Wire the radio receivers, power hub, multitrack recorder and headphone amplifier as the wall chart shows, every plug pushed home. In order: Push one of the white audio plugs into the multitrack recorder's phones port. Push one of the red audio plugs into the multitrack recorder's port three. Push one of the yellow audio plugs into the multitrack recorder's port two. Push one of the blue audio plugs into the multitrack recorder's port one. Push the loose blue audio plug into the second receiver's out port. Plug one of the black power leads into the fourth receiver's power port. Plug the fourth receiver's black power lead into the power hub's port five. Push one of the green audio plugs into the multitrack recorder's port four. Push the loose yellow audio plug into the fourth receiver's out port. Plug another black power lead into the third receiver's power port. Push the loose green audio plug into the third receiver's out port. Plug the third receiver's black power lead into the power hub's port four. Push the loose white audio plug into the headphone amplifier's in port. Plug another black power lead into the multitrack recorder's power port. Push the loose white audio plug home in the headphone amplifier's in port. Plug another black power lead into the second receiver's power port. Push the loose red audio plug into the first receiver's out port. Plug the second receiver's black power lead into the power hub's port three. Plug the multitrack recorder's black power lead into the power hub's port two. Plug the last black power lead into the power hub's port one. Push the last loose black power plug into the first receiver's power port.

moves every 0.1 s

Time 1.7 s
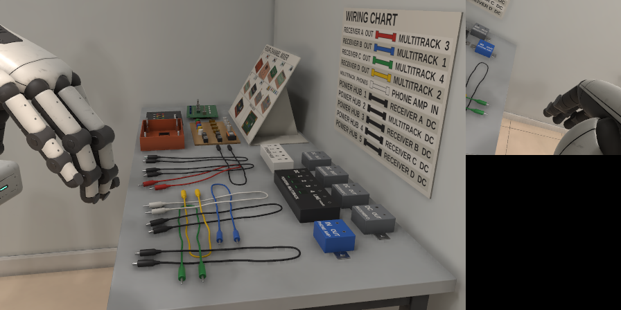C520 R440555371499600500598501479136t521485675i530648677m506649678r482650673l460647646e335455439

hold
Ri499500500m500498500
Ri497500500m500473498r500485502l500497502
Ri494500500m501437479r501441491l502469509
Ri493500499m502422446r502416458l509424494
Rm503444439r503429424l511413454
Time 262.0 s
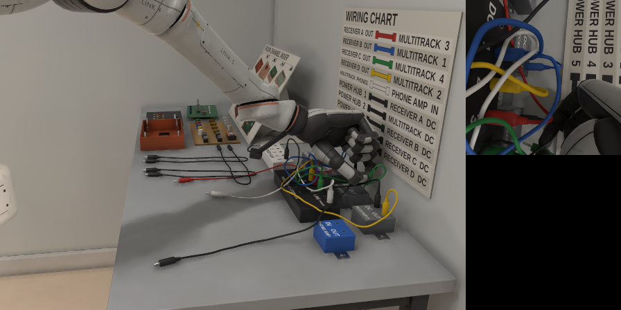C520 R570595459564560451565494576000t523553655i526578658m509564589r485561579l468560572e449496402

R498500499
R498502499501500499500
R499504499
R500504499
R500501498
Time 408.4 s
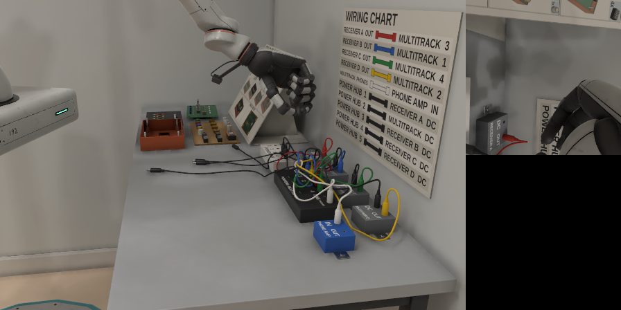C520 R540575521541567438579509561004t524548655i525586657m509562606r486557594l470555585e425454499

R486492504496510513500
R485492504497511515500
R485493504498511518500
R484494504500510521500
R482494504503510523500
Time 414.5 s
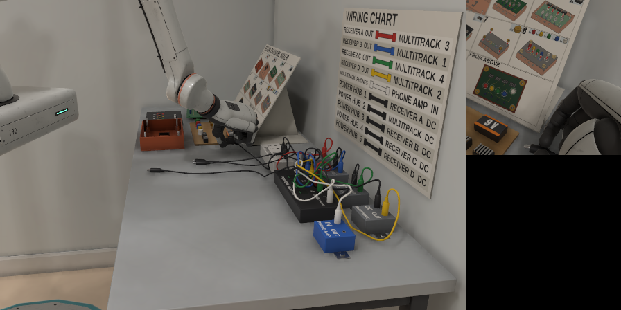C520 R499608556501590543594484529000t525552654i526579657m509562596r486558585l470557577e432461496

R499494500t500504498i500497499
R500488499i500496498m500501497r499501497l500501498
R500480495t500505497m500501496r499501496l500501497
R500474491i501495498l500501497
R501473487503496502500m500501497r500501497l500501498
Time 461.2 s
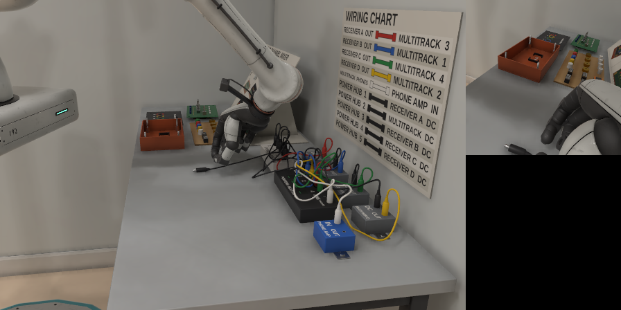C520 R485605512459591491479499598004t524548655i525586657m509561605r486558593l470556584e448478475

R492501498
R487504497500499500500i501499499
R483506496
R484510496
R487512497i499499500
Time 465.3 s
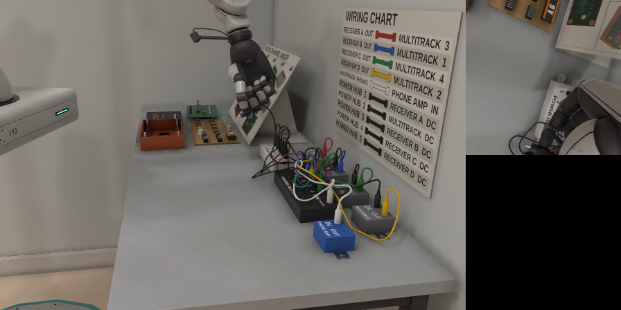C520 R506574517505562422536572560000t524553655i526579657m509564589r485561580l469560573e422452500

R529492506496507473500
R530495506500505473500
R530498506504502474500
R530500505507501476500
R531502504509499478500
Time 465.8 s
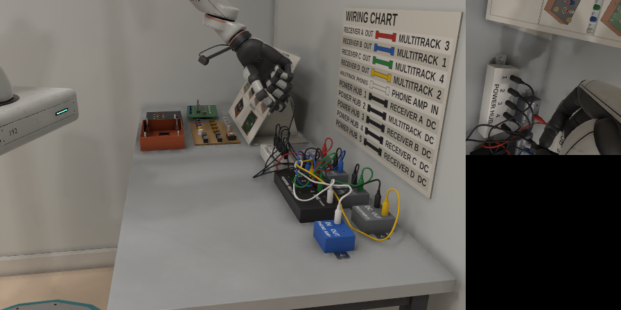C520 R526571521525557421574541553000t524553655i526579657m509564589r485561580l469560573e422454504

R532506502510498481500
R534510500512497483500
R535515498514495486500
R535520496513494489500
R533528495510495492500
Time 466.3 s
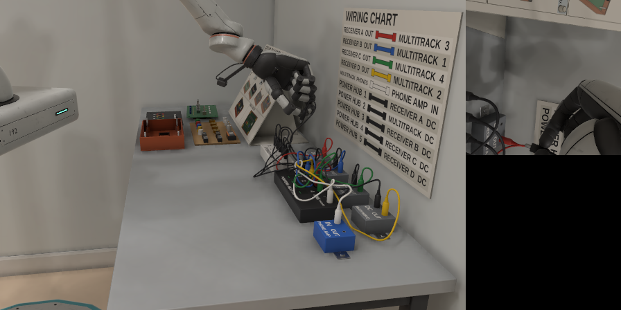C520 R546578523544564437579507561000t524553655i526579657m509564589r485561580l469560573e429460501

R529532496506497495500
R523531497503498498500
R515526498
R508518498
R504511498
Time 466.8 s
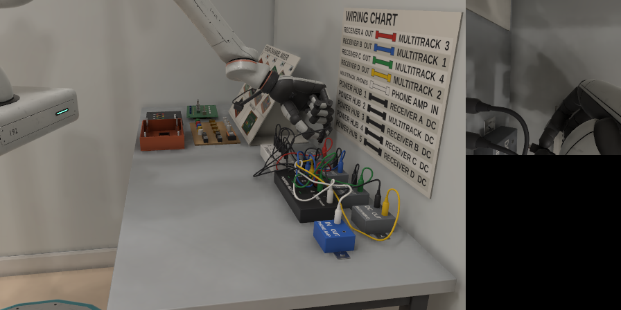C520 R557593522547565441577501563000t524553655i526579657m509564589r485561580l469560573e437474502

hold
R500501498t501509495i502492496l501500499
Rt501506497i501495498
hold
hold
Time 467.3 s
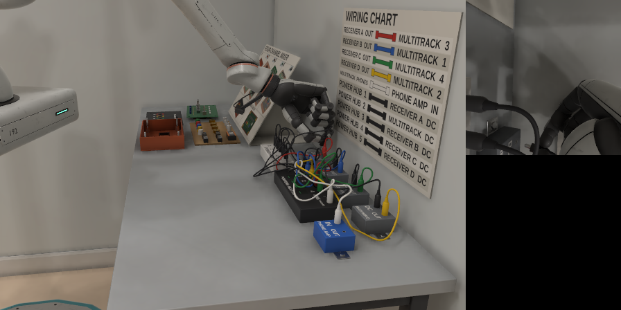C520 R558594522548565441577500564000t525553655i526579657m509564589r485561579l469560572e438475501

R497501500502500499500i501494497
R496503501503500500500t500507496
R497504501502500500500
R498504500
R498504500
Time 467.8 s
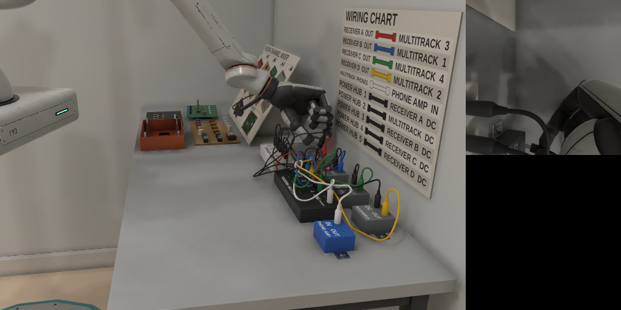C520 R557597523548567443577498564000t524553655i526579657m509564589r485562579l469560572e438475501

R499503499t501507497i501493496
R500502498
R502501498
R502500498
R501500498t501508496i501492496
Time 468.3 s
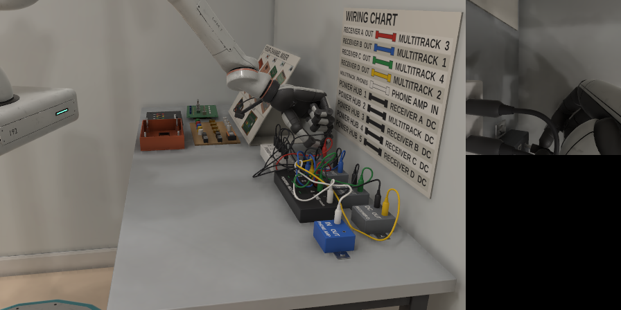C520 R558598522548567443577498564000t524553655i526579657m509564589r485562579l469560572e439477501

R499500499t501507497
R497500500
R496500500t501508496
Rt502510495i502491495
Rt502511494i502489494
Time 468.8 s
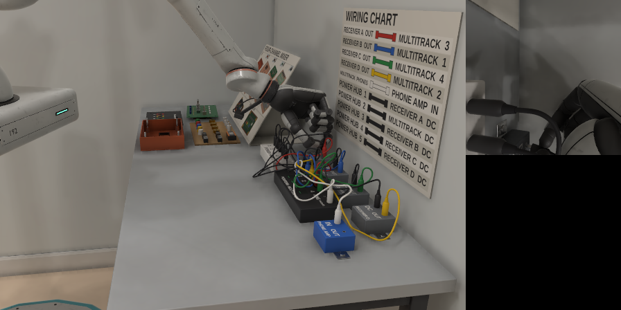C520 R557598522548567443577498564000t524553655i526579657m509564589r485562579l469560572e439477501

Rt502513494i503488493
Rt502515493i503486492
R497500501t502515492i503485491
R495501502t502515492
R494501503499500499500
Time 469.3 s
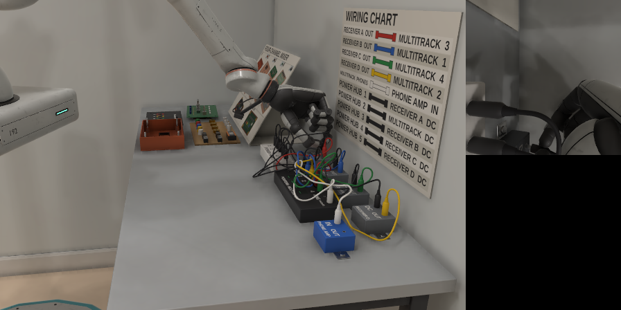C520 R557598523548567443577498563000t524554655i526579657m509564589r485562579l469560572e439477502

R494501503498500499500
R494502502
R496503500
hold
hold
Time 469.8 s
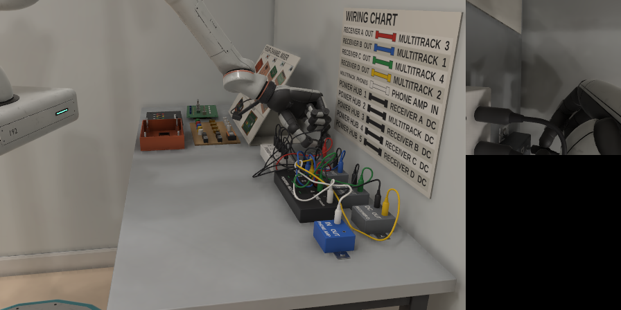C520 R556598524549565442577498563000t523554655i526579657m509564589r485562579l469560572e438477503

hold
hold
hold
R497503500t505523487i505478486m500500501r500499501l500500501
R496504500t506529482i507472481
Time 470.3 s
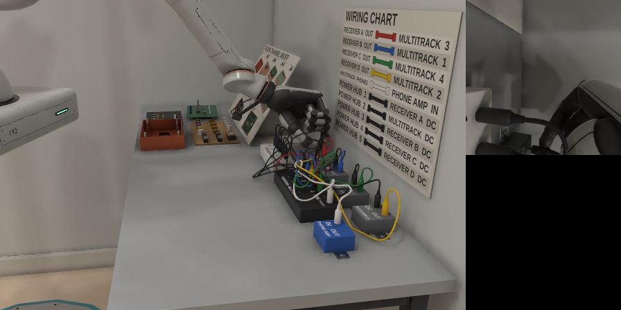C520 R556599524549565442577498563000t523554655i526579657m509564589r485561580l468559572e438478503

R496506499t506530481i507471480
R495508499r500501499l501500500
R495510498m500500499
R495511497i507470479
R495511497
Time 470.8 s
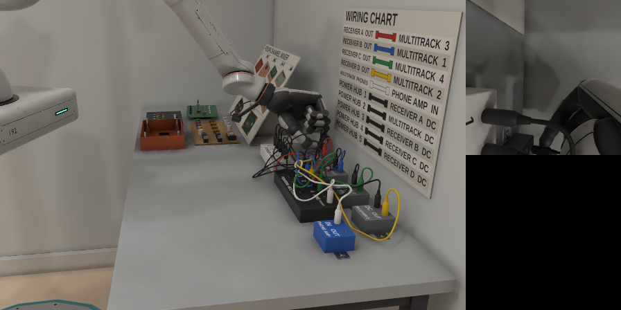C520 R556600524550565442577497563000t522555655i526580658m509564589r486561580l469559572e438478503

R495512498
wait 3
R495508498
R496504499
R497500499
R498498499
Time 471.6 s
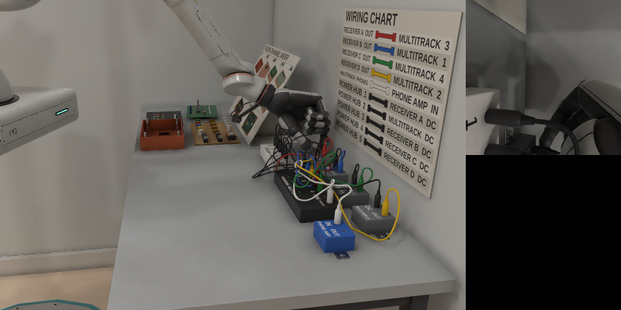C520 R556601524549565442577498563000t522555655i526580658m509564589r486561580l469559572e439479503

R498497500
R498496500
hold
hold
R497502499
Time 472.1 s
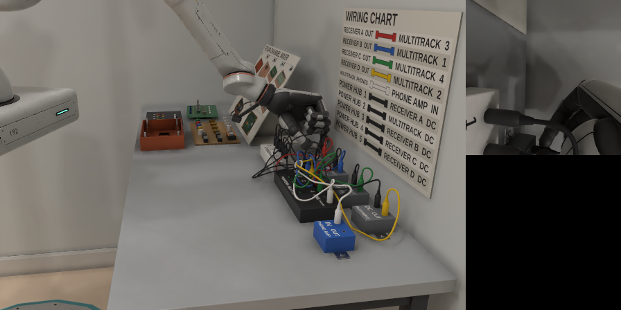C520 R556600524549565442577498563000t522555655i526580658m509564589r486561580l469559572e438478503

R497507498
R496508498
Rt507530481
R498505499t505522487i505477484m500499504r500499502l501499502
R499503500t504506495i502492493m500497510r500498504l501498504
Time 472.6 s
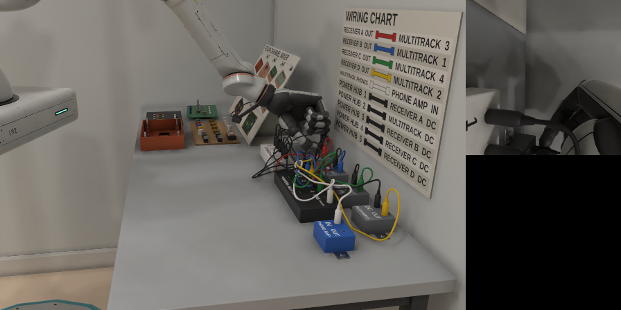C520 R556601524549565442577498563000t522554655i526580658m509563591r486561581l469559573e439479503

Rt503495499i500504498m500499511r500497512l501497510
R498502500t502494500i499506499m500499507r500497510l501497509
R496498502t502494501i499507500m500500503
R496490505t500495501i499503500m500500503r500500503l500500503
R495484507t501496501m500500503r500500502l501500502
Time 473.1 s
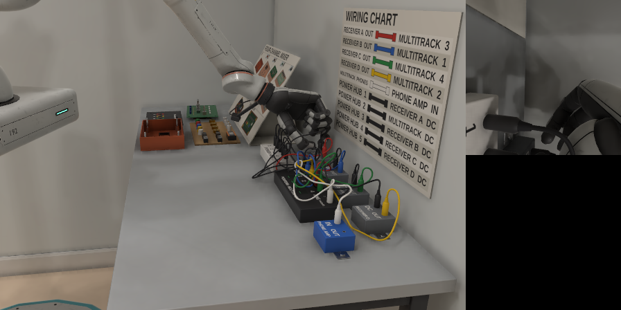C520 R555599526549565442577498564005t525547655i525586656m509561601r486558592l469556584e438478504

R494480508t500498500i500499500m499500503
R492475509t500501500m499500503
R491472508m500501503
R491468504m500501502
R491469500i500499500
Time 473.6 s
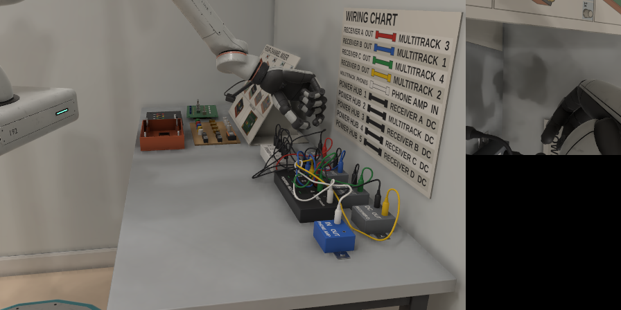C520 R551587530549565442577498564005t525547655i525586656m509562605r486557593l470555585e433468504

R494479500
R497492500
Rt500501500
R499499499
R498498499
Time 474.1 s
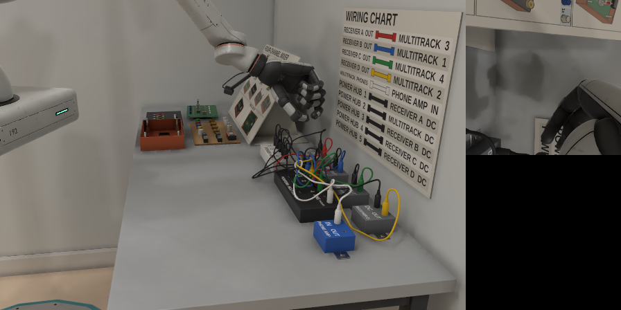C520 R550582530549565442577498564004t525548655i525586657m509562605r486557593l470555585e431464503

R497494498
R495488497t500497500i500503500
R490478493500502500500t499491500i499508500
R485470486501504501500t498485502i498513500
R477467474502507502500t497483506i497516506
